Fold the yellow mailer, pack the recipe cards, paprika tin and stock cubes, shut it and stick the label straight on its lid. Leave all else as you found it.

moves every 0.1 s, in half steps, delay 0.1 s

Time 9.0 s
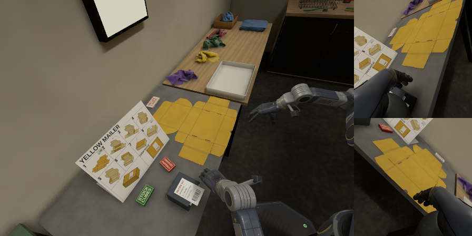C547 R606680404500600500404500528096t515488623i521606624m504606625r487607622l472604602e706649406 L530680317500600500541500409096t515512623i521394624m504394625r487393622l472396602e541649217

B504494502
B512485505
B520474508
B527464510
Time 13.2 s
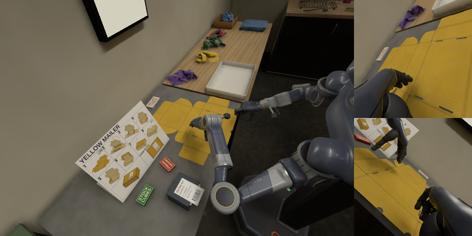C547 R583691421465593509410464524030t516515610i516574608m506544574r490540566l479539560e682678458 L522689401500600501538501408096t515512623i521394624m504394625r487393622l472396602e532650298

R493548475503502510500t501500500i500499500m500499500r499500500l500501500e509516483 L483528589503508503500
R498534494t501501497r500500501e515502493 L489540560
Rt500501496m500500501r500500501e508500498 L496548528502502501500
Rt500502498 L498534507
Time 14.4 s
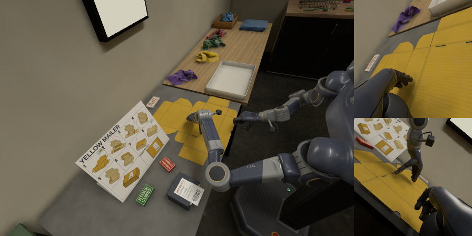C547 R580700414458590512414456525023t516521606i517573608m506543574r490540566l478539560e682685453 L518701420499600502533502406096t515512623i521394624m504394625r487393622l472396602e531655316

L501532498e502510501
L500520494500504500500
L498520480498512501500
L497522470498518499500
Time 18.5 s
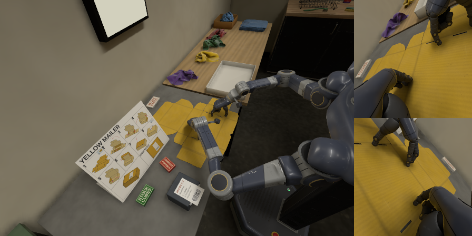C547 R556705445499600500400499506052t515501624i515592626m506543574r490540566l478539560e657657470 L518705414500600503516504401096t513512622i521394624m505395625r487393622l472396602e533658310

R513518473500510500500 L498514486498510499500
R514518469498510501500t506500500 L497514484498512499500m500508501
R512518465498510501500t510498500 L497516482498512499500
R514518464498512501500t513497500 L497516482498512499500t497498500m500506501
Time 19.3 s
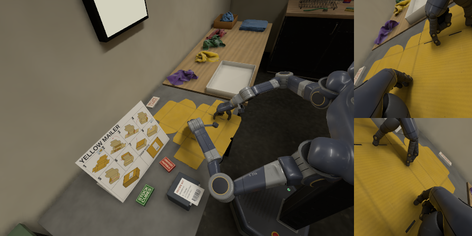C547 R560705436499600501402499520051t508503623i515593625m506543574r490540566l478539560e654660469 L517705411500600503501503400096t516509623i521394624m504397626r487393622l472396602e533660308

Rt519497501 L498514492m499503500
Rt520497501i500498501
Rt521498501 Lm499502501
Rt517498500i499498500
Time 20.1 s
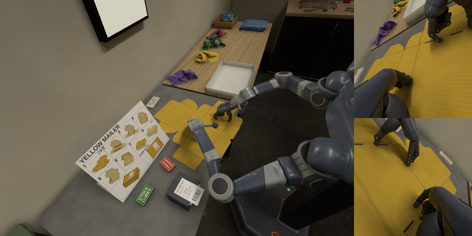C547 R560704435500600500402500521042t518506622i515581616m506543574r490540566l478539560e654659469 L517705410500600503500503400096t513508623i521394624m504396626r487393622l472396602e533659307

R534484475503504518500t500510490i501497497 L507488508500490500500t502504501m500498499
R543494468504504520500t500505495i501497499 L505492509500488500500m500498499
R543498464504504522500t500503499i500499500 L505498509500486500500t501502500
R543498462504504522500t500504499i500496499r500500499e543536485 L505500509500486500500
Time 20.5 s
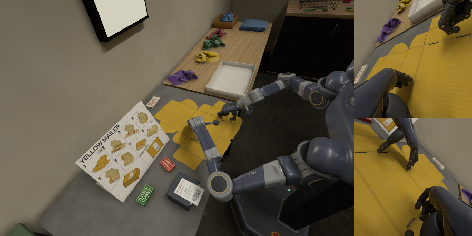C547 R566701430488599504403488523026t517518607i517575607m506543574r490540566l478539560e661662469 L517703412500600503507503400096t514512623i521394624m504395626r487393622l472396602e532657308

R543498462504504522500t500511497i501489496m500500497r500500497l501501498 L502500508500488500500m500499500
R541502463504502522500t500503499i500497499m500500499r500500499l501500500 L502498506500490500500
R539504463506502521500t500498501i499503502m500500501r500500501 L502500501
R539506463506500521500l500500501 L502502499
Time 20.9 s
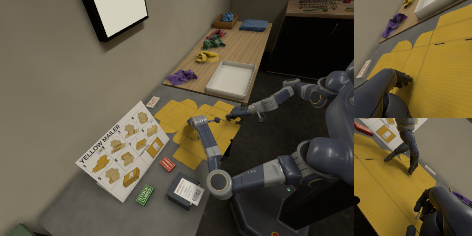C547 R574701422472596507408471525014t517526605i518567605m506543572r490540564l479539558e672672464 L518703414500600502517502401096t515512623i521394624m504394626r487393622l472396602e532656309

R532510467506500519500e546526474
R522518477505500515500i500501500 L502504499
R512526486t500499500 L502508499
R505532494501500502500 L499510498
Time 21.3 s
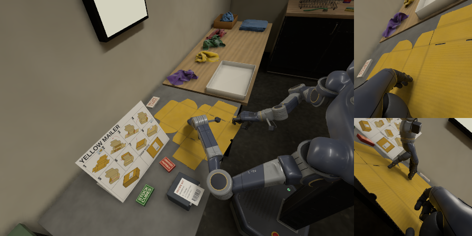C547 R580703416459590511413457524022t516521607i516573608m506543574r490540566l479539560e682678458 L518704414500600502517502402096t515512623i521394624m504394626r487393622l472396602e532656310

R499532502501500502500 L499512498
R497526503501500504500 L501516498
R495520504501500504500 L501522498
R495520506501500504500 L501530498
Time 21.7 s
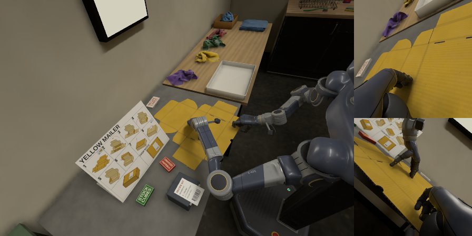C547 R580709416456589512414455523023t517520607i517573608m506543574r490540566l479539560e685680456 L518705414500600503517503402096t515513623i521394624m504394625r487393622l472396602e532658309

R495516504 L501534498m501499500
Lt501498501
Lt501497501
R498500501 Lt502496501m501497501
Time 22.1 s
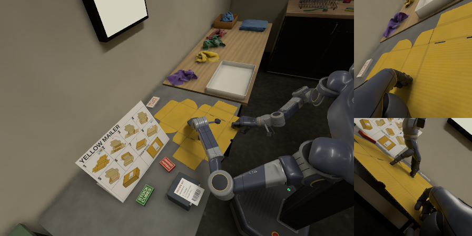C547 R580712416455588512415453523023t517520607i517573608m506543574r490540566l479539560e686680455 L518706414499600504518504402096t514515622i521394624m504395624r487393622l472396602e533658310

Lt502495502
hold
Lt501495502m500496502
R497502503 Lt501494502
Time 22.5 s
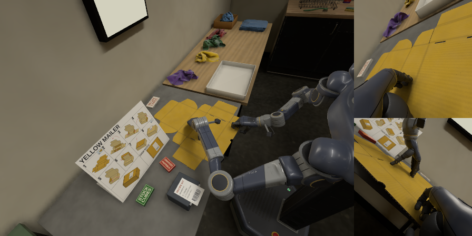C547 R580712416455588512415453523023t517520607i517573608m506543574r490540566l479539560e686680455 L517706414499600504518504402096t515514622i521394624m504395624r487393622l472396602e533658310

hold
Lm500496501
Lt502494502
Ri500501500 Lt502493502m500495501
R492500502
R476496509
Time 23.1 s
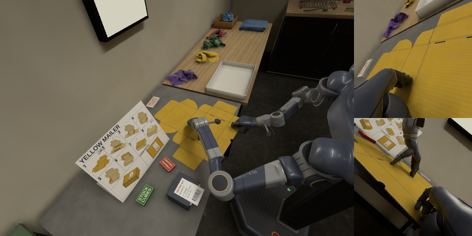C547 R579712416455588512415453523023t517520607i517573608m506543574r490540566l479539560e686680455 L518706414498600504518504402096t515514622i521394624m504395626r487393622l472396602e533658310

R463490517498504494500 Lt502493502m500495500
R468480518494504481500
R477468515490502467500e420470539 Lt502492503
R477460515490500459500
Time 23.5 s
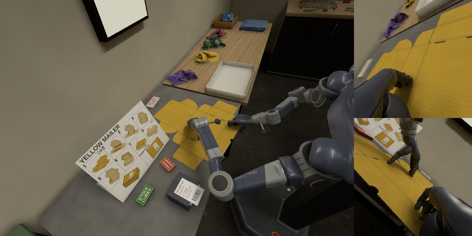C547 R574710419461591511412459526024t517520607i517574608m506543574r490540566l479539560e678681457 L518705414498600504517504402096t515514622i521394624m504394626r487393622l472396602e533658310

R472454517488498462500
R457446523493498475500t500502498 Lm500497500
R444448536t500503498 Lt501492502m500498500
R434464545502502506500t500504498
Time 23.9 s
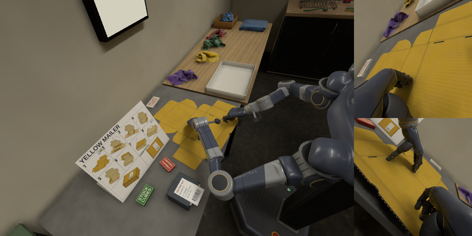C547 R569701423485599504405485527026t516518608i517574608m506543574r490540566l479539560e660671465 L517706414499600504518504402096t515513623i521394624m503392625r487393622l472396602e533658310

R431484548503502516500t500504498e490492503 Lm501499500
R439504546506500521500e505506496 Lt501491502
R451516538506500521500t500505498e512518492 Lm501500500
R472514525e508516493 Lm501501501
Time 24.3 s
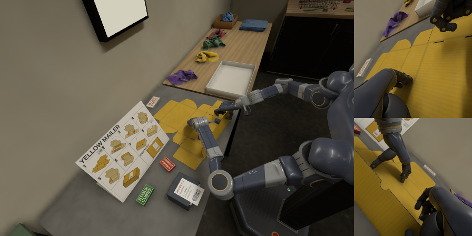C547 R556696432477597506407476526025t517519606i517574608m506543574r490540566l479539560e656668466 L517706414499600503518503402096t515513623i521394624m503391625r487393622l472396602e533658310

hold
R497504505 Lt501490503m501502502
hold
Lt501491502m501503502
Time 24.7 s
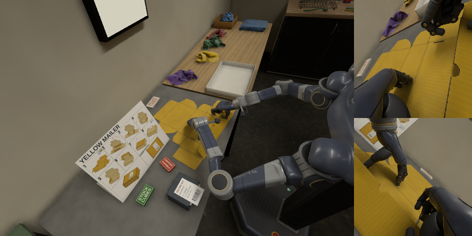C547 R553697434472596507408471526023t517521605i517574608m506543574r490540566l479539560e657670465 L517706414499600503518503402096t516513623i521394624m504391625r487393622l472396602e532658310

R506496505 Lt500492502
R527472506500498492500t499501501 Lt500493501m501504501
R552462507498498486500
R575484505495498485500e551472516 Lt500494501
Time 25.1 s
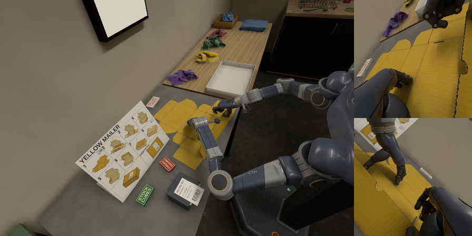C547 R557693435475597507407474525022t517522606i517574608m506543574r490540566l479539560e658668466 L517706414499600503518503402096t516514622i521394624m504392625r487393622l472396602e532658310

R586512508495500485500e569488506 Lm501505502
R580528516496500487500t499500500e579498497 Lt499495501e503508497
R558530526497496489500t499499500
R516522539500484492500t500498500 Lm501506503
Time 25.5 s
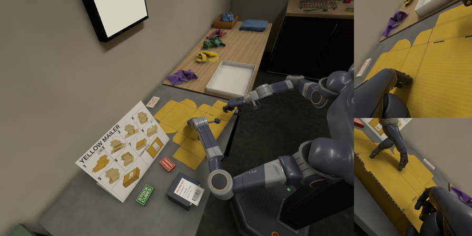C547 R575696438485599503404485524022t516522606i517574608m506543574r490540566l479539560e675665467 L517706414499600503518503402096t516514622i521394624m504392625r487393622l472396602e532657310

R475510541500470494500 Lt499494501m501506502
R448498528500458494500 Lm502507502
R434492509500452494500
R434490489500450494500 Lm502508502
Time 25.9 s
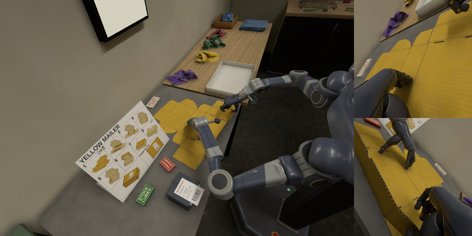C547 R566696443490600500401490496024t516520606i517574608m506543574r490540566l479539560e670656471 L517706414499600503518503402096t515514622i521394624m504392625r487393622l472396602e532657310

R441490472501448496500t500501500
R455492455501448496500
R468496443501448496500e436490496
R482500434503448495500 Lm501508503
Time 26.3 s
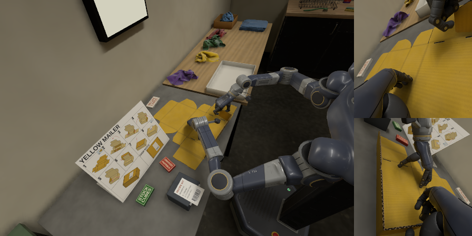C547 R557695436494600498408494463024t516520607i517574608m506543574r490540566l479539560e659654472 L517706414499600503518504402096t516514622i521394624m504392625r487393622l472396602e532657310

R496504430503448495500 Lm501509503
R508508429503448495500t501502500 Lt498493501
R516514435503452497500
R523518445503460497500e477506492
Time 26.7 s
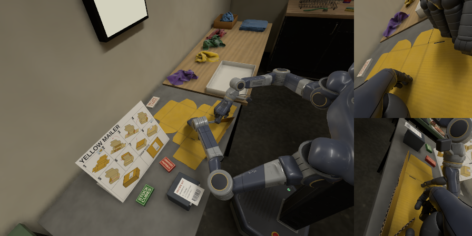C547 R557696421498600499429498430024t516520607i517574608m506543574r490540566l479539560e647653469 L517706414499600504518504402096t516514622i521394624m504392625r487393622l472396602e532657310

R523518460501470498500e486502496 Lm502510502
R513510481501486498500e495504497
Re498502499
R500500500500500500500 Lm502511502
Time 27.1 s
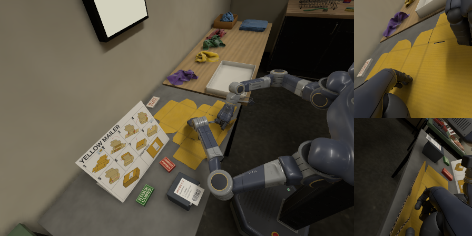C547 R561698414500600500443500418023t516521607i517574608m506543574r490540566l479539560e643655468 L517706414499600504518504402096t516515621i521394624m504392625r487393622l472396602e532657310

Rt501500499 Lt497493502
hold
Rt500499499
Rt500499500 Lt497492502m502511502
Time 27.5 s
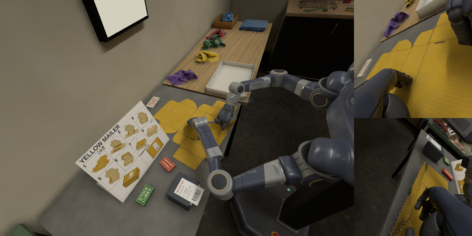C547 R561698414500600500443500418023t517521606i517574608m506543574r490540566l479539560e643654468 L517706415499600504518504402096t515516621i521394624m504394625r487393622l472396602e532658310

hold
hold
hold
Rt500499501
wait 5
Lt497493501
Lm502512503
Lt496493501
hold
Rt501500500 Lt496493501m502513502
hold
Lt496492502
Lt496493501m502514502
Rt501500500
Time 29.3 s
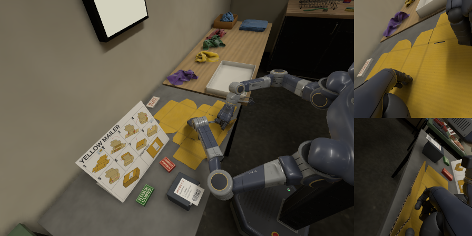C547 R561698414500600500443500418024t517520606i517574608m506543574r490540566l479539560e643654468 L517706415499600504518504402096t515515621i521394624m504393625r487393622l472396602e532658310

R499496502500502500500
R489468526498516501500
R481438556497530503500
R484434580493524506500e531476514
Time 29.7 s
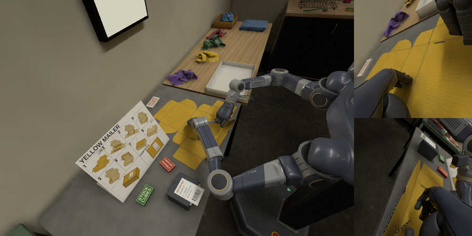C547 R559693418499600499436499423024t518520606i517574608m506543574r490540566l479539560e644653469 L517706415499600504518504402096t515515621i521394624m504393625r487393622l472396602e532658310

R490450593492512507500t499500500e533486511
R486474598494508508500
R479498596496506507500
R469520593498506509500 Lm502514503
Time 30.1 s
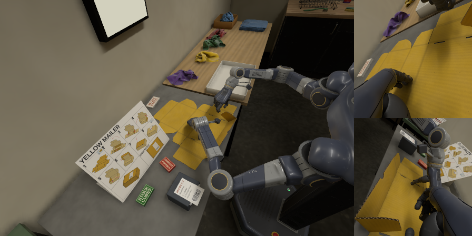C547 R556684438493600495429491430024t517520606i517574608m506543574r490540566l479539560e650650471 L517706415499600504518504402096t515515621i521394624m504393625r487393622l472396602e532657310

R465534592500508508500e492516494
R463540591502510508500e483512493
R462544589504510507500e476512490 L504534493m502515502
R457556580e457514484
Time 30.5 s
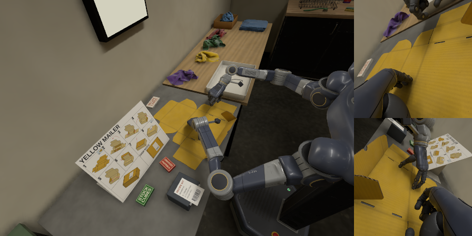C547 R549691458487599495425487435024t517520606i517574608m506543574r490540566l479539560e648654470 L517706415499600504518504402096t515515621i521394624m504393625r487393622l472396602e532657310

R453566566501502502500e441512476
R456566549501502502500
R466560531
R481542512
